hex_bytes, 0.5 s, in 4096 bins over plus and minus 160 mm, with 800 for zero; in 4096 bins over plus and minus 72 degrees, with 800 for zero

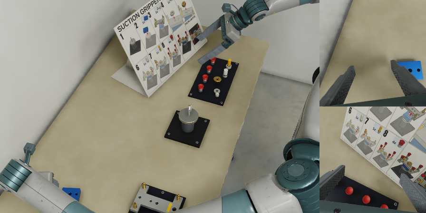R 168 1078 1264, -68 74 3, 4 1 100, 128. L -361 1158 698, -2 91 42, 100 0 5, 84. Base. Camera 2062, 0 75 67, 100 -1 0

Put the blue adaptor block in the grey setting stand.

8007FD7FC8008008000007F49D57DF7C67FB88F58C800800800
